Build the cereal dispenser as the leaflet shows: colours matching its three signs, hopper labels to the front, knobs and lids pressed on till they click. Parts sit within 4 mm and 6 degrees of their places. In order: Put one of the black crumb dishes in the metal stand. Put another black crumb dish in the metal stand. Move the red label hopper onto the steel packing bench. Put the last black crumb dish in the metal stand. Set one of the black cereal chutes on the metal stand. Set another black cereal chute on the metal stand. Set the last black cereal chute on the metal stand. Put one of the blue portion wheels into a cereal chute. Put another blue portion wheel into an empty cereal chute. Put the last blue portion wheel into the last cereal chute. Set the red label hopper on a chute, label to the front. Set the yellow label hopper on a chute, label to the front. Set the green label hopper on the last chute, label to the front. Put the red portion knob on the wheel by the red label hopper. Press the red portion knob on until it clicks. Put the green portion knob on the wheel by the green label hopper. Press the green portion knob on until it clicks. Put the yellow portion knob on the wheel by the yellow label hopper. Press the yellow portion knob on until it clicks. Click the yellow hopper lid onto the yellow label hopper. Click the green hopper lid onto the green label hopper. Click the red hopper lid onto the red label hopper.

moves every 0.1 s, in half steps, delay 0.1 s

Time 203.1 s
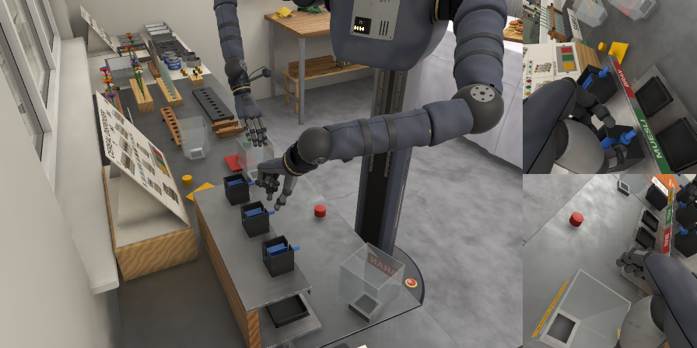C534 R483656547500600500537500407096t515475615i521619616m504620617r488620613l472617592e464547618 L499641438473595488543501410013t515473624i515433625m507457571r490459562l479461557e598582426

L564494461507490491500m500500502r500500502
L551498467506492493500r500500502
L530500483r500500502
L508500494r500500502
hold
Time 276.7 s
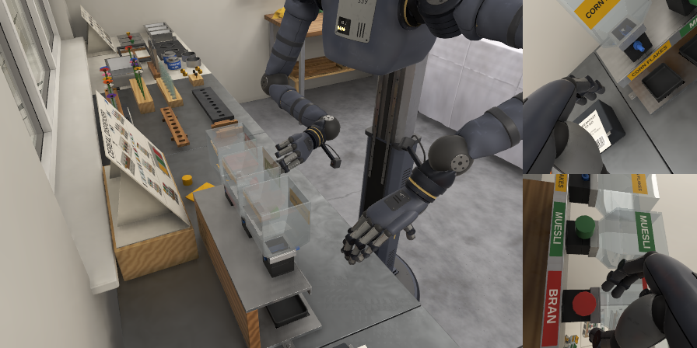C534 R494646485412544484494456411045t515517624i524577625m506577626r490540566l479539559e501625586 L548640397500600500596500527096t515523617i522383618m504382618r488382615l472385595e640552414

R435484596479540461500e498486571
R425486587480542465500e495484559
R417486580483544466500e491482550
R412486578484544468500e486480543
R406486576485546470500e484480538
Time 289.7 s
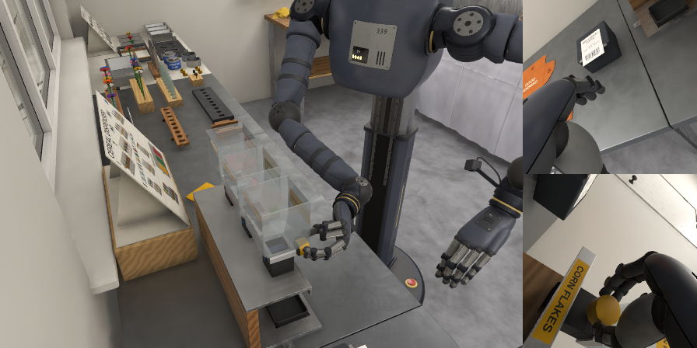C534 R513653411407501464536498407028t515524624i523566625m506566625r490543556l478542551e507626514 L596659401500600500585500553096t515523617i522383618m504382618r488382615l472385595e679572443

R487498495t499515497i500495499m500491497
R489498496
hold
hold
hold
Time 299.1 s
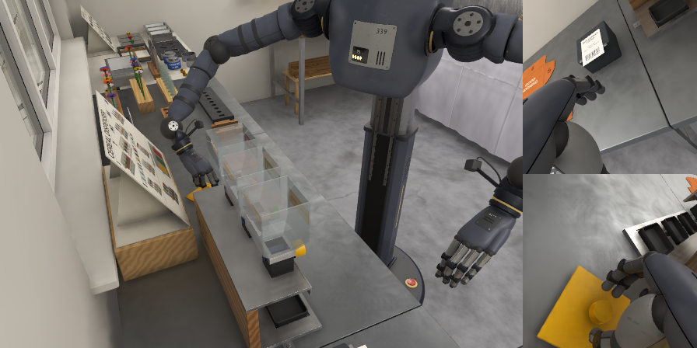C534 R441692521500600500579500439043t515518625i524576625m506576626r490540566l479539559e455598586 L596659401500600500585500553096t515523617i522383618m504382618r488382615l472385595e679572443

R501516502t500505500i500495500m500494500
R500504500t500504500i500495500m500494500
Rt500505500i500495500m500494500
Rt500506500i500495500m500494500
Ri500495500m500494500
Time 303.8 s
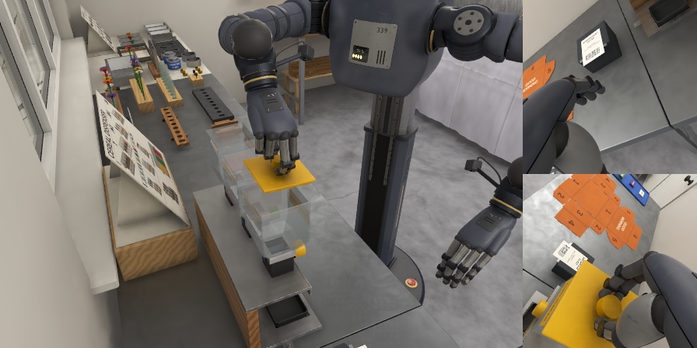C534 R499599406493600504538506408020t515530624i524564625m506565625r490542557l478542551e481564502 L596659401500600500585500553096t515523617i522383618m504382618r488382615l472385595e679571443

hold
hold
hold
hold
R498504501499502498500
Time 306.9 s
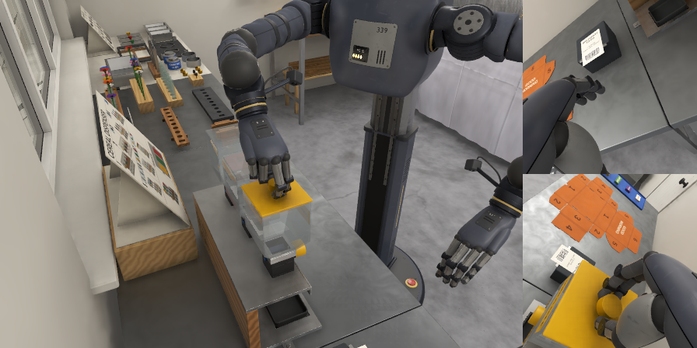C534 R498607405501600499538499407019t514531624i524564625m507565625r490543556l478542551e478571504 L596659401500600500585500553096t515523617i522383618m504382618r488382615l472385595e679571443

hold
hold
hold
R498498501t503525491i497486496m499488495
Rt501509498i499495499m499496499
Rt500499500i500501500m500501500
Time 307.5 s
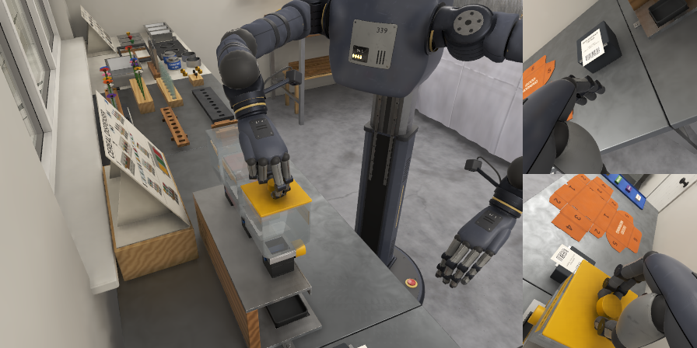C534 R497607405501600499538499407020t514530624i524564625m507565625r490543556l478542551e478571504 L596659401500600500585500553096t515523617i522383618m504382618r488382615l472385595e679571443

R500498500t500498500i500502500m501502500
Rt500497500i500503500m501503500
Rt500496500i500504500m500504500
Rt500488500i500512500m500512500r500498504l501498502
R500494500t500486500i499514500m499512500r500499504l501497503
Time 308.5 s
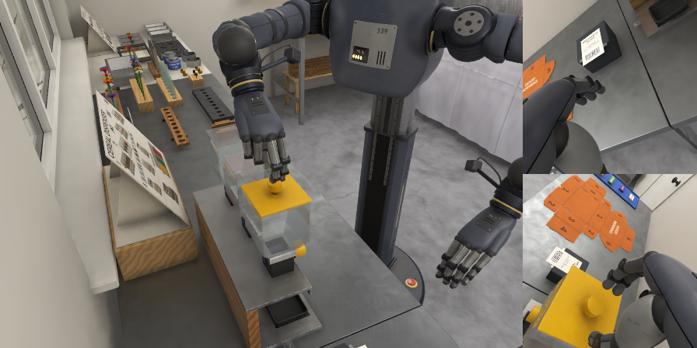C534 R494594410501600499531499405053t515513624i524580626m506581625r490541564l479539557e472565510 L596660401500600500585500553096t515523617i522383618m504382618r488382615l472385595e679572443

R433484601499526498500l500500502
R426502611502528499500r500500502
R428512610502526499500
R430516609502526499500
R430520609502526499500e456508615
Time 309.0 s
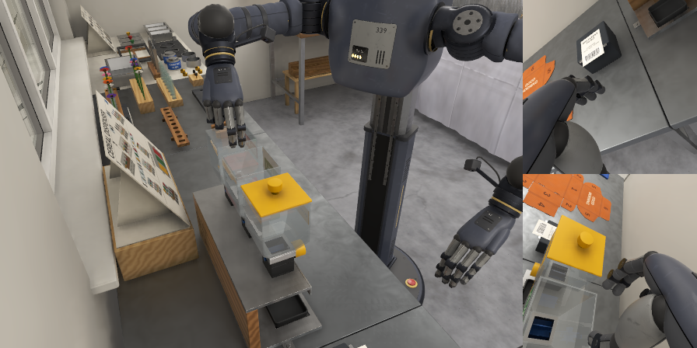C534 R475594439501600498507498400052t515513624i524580626m506581625r490541566l478539559e453566539 L596659401500600500585500553096t515523617i522383618m504382618r488382615l472385595e679571443

R430524609503524501500
R430524609503524501500
R430526609502526499500
R432528608502526499500
R433534608502524499500
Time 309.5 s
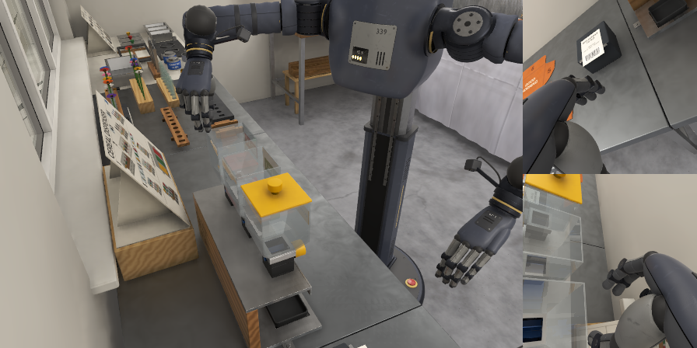C534 R456601468501600499483499401052t515513624i524580626m506581625r490541566l478539559e447570570 L596659401500600500585500553096t515523617i522383618m504382618r488382615l472385595e679572443

R435538607502524499500e512506613
R437542606502526499500e519498609
R439546605502526499500
R440548607501524502500
R442548606501524502500
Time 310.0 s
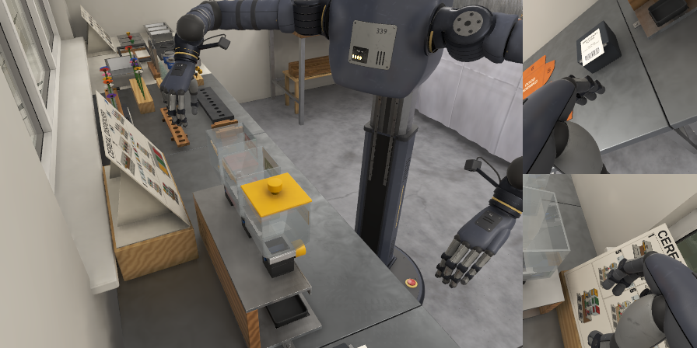C534 R439613497500600499461499408052t515513624i524580626m506581625r490541566l478539559e453571600 L596659401500600500585500553096t515523617i522383618m504382618r488382615l472385595e679572443

R442548606500524500500
R442550606500526500500
R442550606502526499500
R441550604502524499500
R440550603500524500500
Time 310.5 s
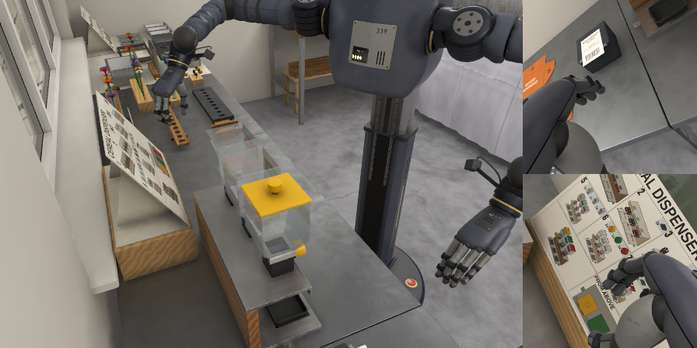C534 R424626525501600499441500419052t515513624i524580626m506581625r490541566l478539559e465567620 L596659401500600500585500553096t515523617i522383618m504382618r488382615l472385595e679571443

R441552604501526502500
R438554603501526502500
R437556600500526500500
R432560593500526500500e509500511
R426564585501526502500e497510499
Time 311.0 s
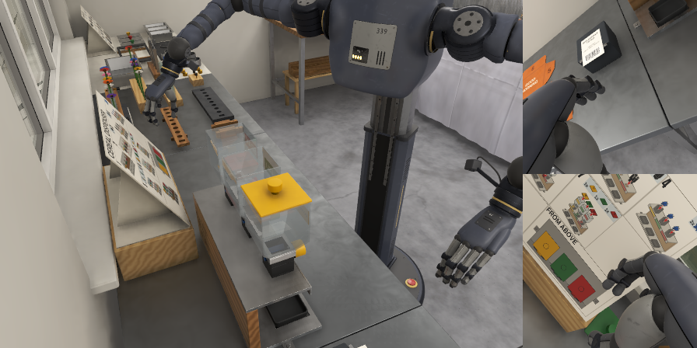C534 R407641552500600499423500436052t515513624i524580626m506581625r490541566l478539559e472564627 L596659401500600500585500553096t515523617i522383618m504382618r488382615l472385595e679571443

R421574563501524502500
R414584544500524500500
R412594523500524500500
R414598509501522502500
R426600500503520501500
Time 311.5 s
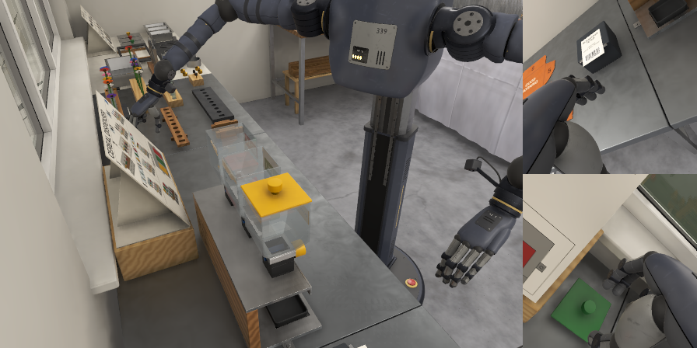C534 R384664563500600499411500454052t515513624i524580626m506581625r490541566l478539559e461573614 L596659401500600500585500553096t515523617i522383618m504382618r488382615l472385595e679571443

R437600497503518501500
R461588495501512502500
R483572496
R497542497
hold
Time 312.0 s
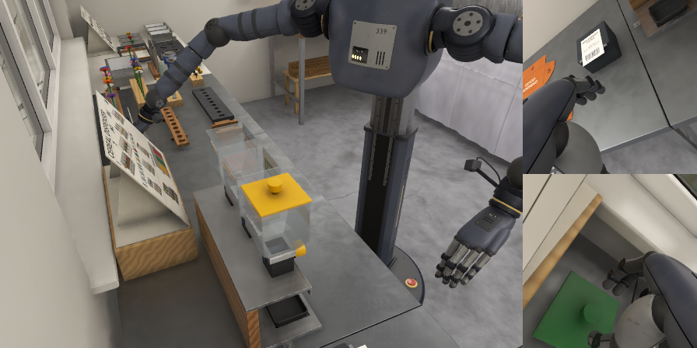C534 R375684563500600500407500462052t515513624i524580626m506581625r490541566l478539559e455587598 L596659401500600500585500553096t515523617i522383618m504382618r488382615l472385595e679571443

hold
hold
hold
R500502500
R499514498t500505501i500495500m500495500
R496538495
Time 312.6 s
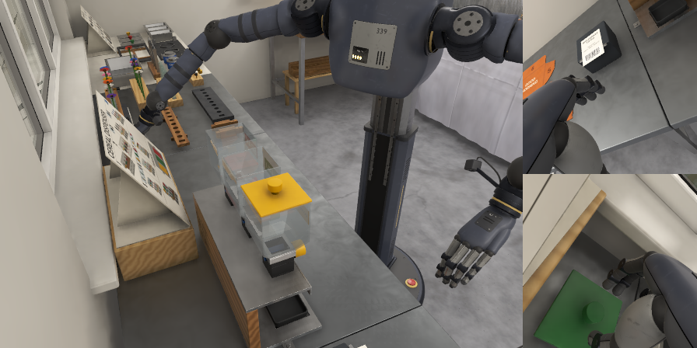C534 R375684563499600500407499462052t515513624i524580626m506581625r490541566l478539559e455588597 L596659401500600500585500553096t515523617i522383618m504382618r488382615l472385595e679571443

R496550495t500505500i500495500m500495500
R497544499t500505500i500494500m500495500
R499526503500500500500t500505500i500494500m500495500
R501510502i500494500m500495500
Rt500505500i500494500m500495500
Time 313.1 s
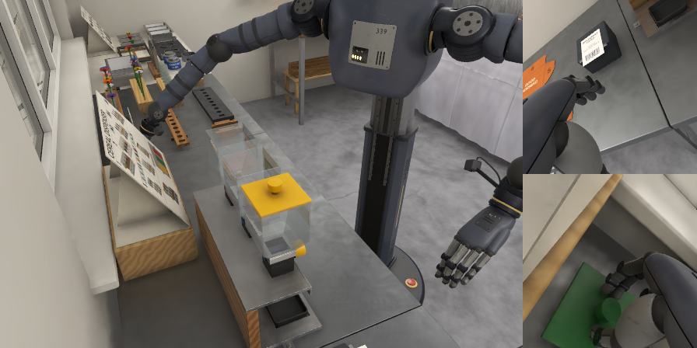C534 R375694563500600500407500462036t516520625i524571626m506572625r490541566l478539559e457597592 L596659401500600500585500553096t515523617i522383618m504382618r488382615l472385595e679571443

Rt499505500i500494500m500495500
Rt500505500i500494500m500495500
Rt499506500i500493500m500495500
Rt500508499i500498499m500495500
Rt500508499i500499499m500500499
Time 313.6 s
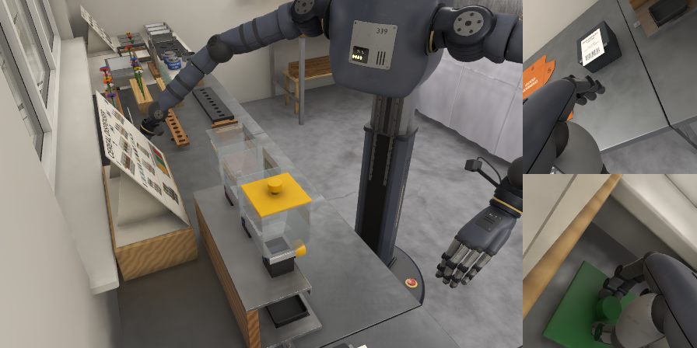C534 R375694563500600500407500462024t515525625i524563626m506565626r490541566l478539559e456597592 L596659401500600500585500553096t515523617i522383618m504382618r488382615l472385595e679571443

Rt500508499m500501499
Rt500509498i499493499m500495498r500500499
R500504500500500500500t501516495i498488497m500489497r500500497l501501498
Rt502522492i498485495m499486495
Ri498487496r500500497l501501497
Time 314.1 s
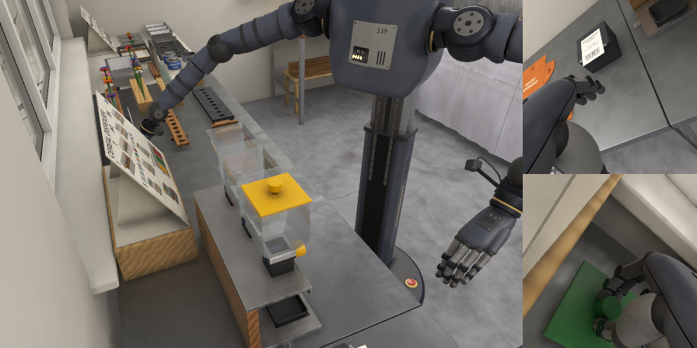C534 R375694563500600500407500462020t515528625i524562626m507564625r490541565l479539558e456597592 L596659401500600500585500553096t515523617i522383618m504382618r488382615l472385595e679571443

Rr500500497
R503488501t502522493m500489496l500500498
R503464501500498500500r500500497l500500498
R510432509500494500500e493426544
R531408521500486500500r500500497l500501498
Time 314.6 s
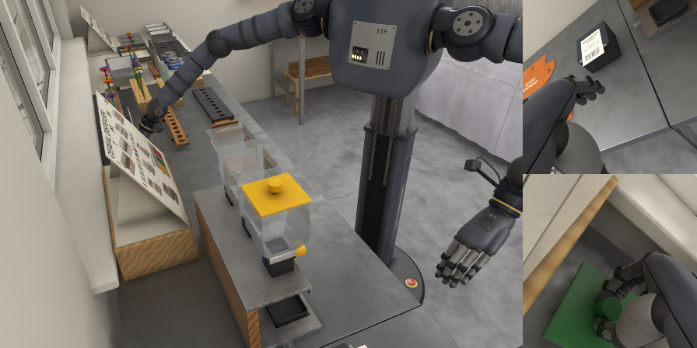C534 R376687563500600500408500460019t515528624i524561626m506563625r491541560l479540554e455589597 L596659401500600500585500553096t515523617i522383618m504382618r488382615l472385595e679571443

R551396532501480502500
R563394534501478502500r499501497l500501498
R571394528500474500500
R576396519500472500500
R580400498500472500500r500501499l500501499
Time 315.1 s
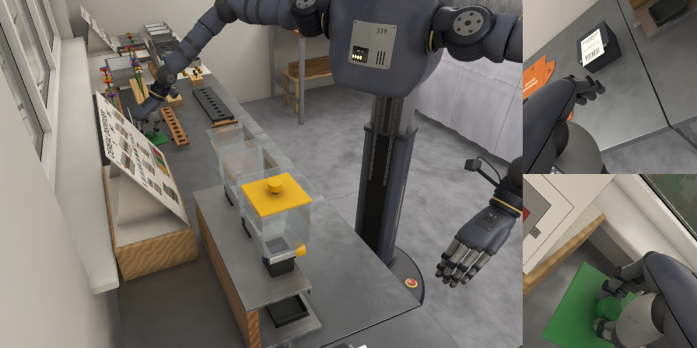C534 R392659571498600501418499442019t515528624i524561626m506563625r490541557l478541552e467567622 L596659401500600500585500553096t515523617i522383618m504382618r488382615l472385595e679571443

R579406472500470500500
R576412445500470500500
R573420427502470499500e525490522
R568428416502472499500
R563432409500472500500
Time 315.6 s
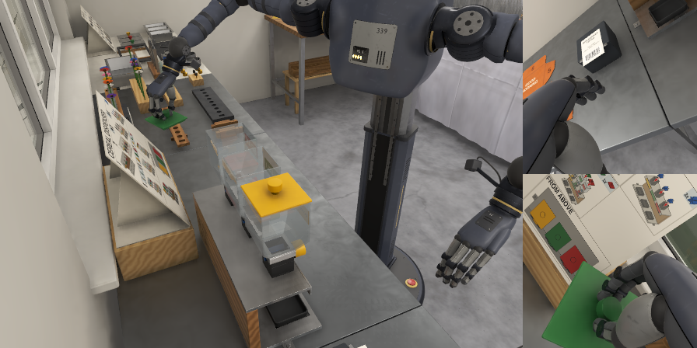C534 R411637556497600501436499423019t515528624i524561626m506563625r490542556l478542551e476560631 L596659401500600500585500553096t515523617i522383618m504382618r488382615l472385595e679571443

R562436407500472500500
R561436404500472500500
R561438404502474499500
R561438406502474499500
R560440406500474500500
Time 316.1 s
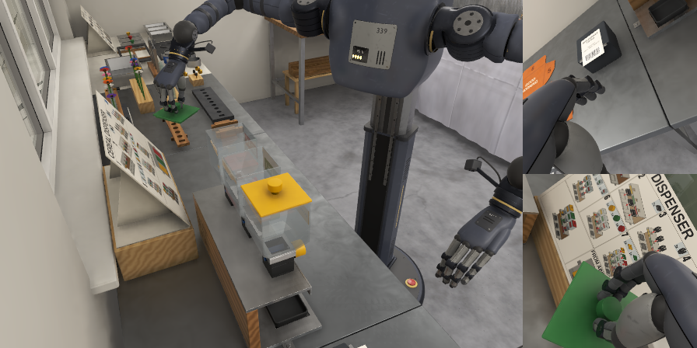C534 R428620531496600502457500410019t515528624i524561626m506563625r490542556l478542551e470563626 L596659401500600500585500553096t515523617i522383618m504382618r488382615l472385595e679571443

R559440405500474500500
R561440404500474500500
R561442404500474500500
R560446402502474499500
R561448399502474499500e448518401
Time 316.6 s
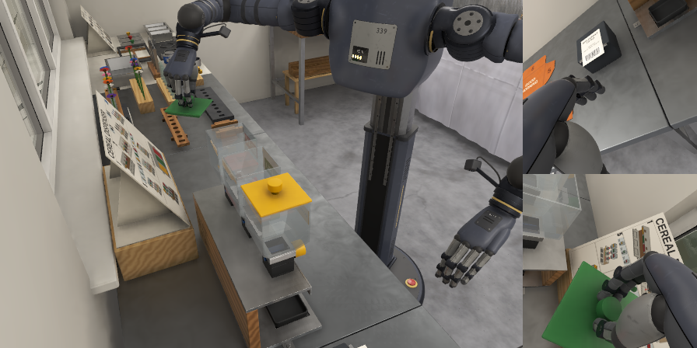C534 R444605506496600502480501402019t515528624i524561626m506563625r490542556l478542551e457570607 L596659401500600500585500553096t515523617i522383618m504382618r488382615l472385595e679571443

R562454397500476500500
R562462397500476500500
R564470396501476502500
R565476393501476502500
R564482391503476501500e491494375
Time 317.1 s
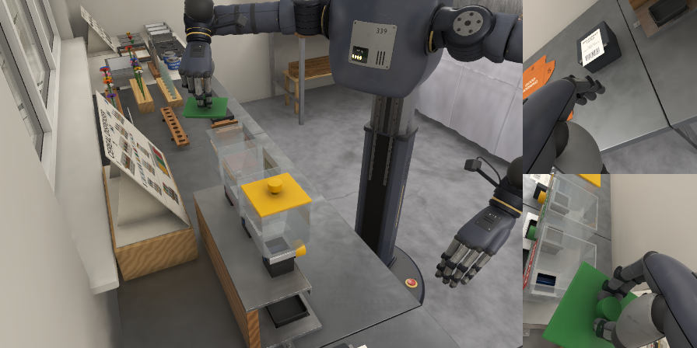C534 R461595477495600502503502400019t515528624i524561626m506563625r490542556l478542551e448572575 L596659401500600500585500553096t515523617i522383618m504382618r488382615l472385595e679571443

R564488391503476501500e502490375
R566490391501474502500e513488374
R566494391501474502500
R563502394501476502500
R560514402501476502500
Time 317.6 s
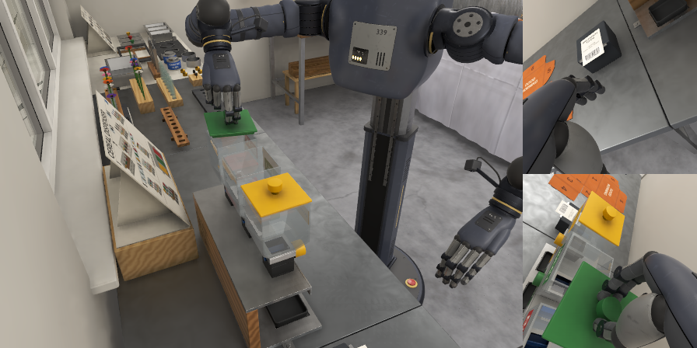C534 R478593448493600503526505404019t515528624i524561626m506563625r490542556l478542551e452570541 L596659401500600500585500553096t515523617i522383618m504382618r488382615l472385595e680572443

R546528421500480500500
R529542450500486500500
R514538477500492500500
R504520494
hold
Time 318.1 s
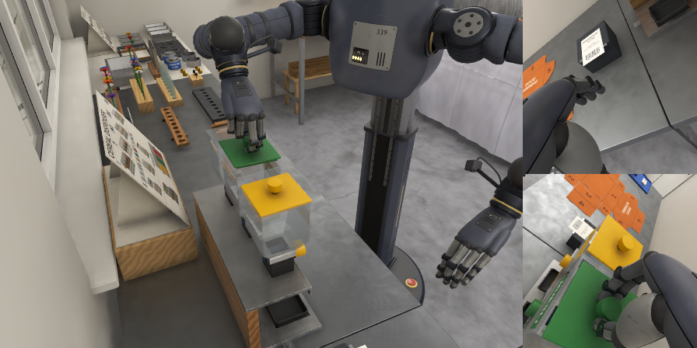C534 R485601435492600503537506407019t515528624i524561626m506563625r490542556l478542551e458573529 L596659401500600500585500553096t515523617i522383618m504382618r488382615l472385595e680572443

hold
hold
R500502500
R498506501500502500500
R498510501500504500500
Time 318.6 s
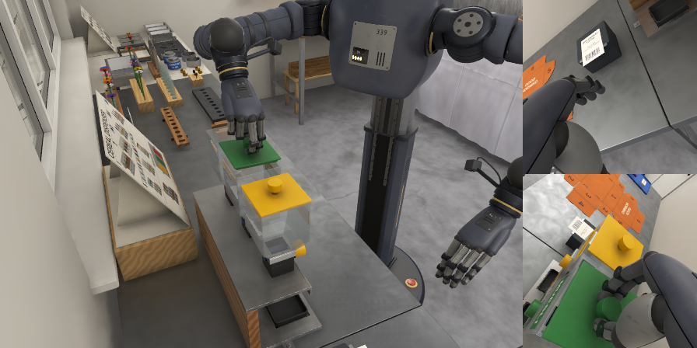C534 R485602436492600503537506407019t515528624i524561626m506563625r490542556l478542551e458574529 L596659401500600500585500553096t515523617i522383618m504382618r488382615l472385595e680572443

R498510501
R501510502
R503508501
R505504498
R505502498499500498500
